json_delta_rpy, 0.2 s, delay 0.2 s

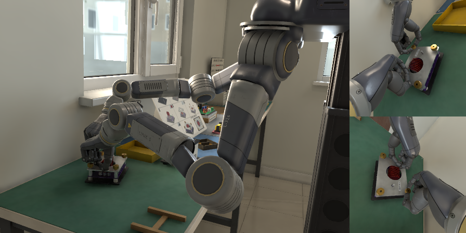R 584 126 44, 0 0 -100, 16 99 0, 4, tips 17 34 106, 19 60 108, 7 45 70, -10 42 62, -22 40 56. L 522 213 38, 11 -3 -99, -94 33 -12, 0, tips 17 -41 104, 20 -51 106, 7 -45 63, -10 -43 56, -22 -42 51. Base. Camera 6 882 386, 38 -90 -21, -92 -40 5

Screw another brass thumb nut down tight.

{"right": {"grip": 0.06, "thumb": {"thumb_x": -7.8, "thumb_y": 1.8, "thumb_z": 0.1}, "index": {"index_x": 6.6, "index_y": -2.4, "index_z": 0.1}}}
